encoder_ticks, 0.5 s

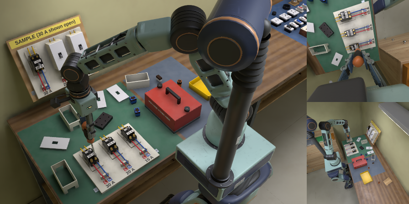R joints -71 23 -24 101 11 58 133, 324 376 1022, 0 -1 -100, -100 -1 0, 32. Torso joints 365. Base. Camera -399 664 1920, 55 -44 -71, -62 -79 1
1237,2313,1774,3196,2170,2711,3558,32,365,0,0,2048

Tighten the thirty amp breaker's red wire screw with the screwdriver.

1252,2305,1794,3190,2156,2720,3470,0,366,0,0,2048
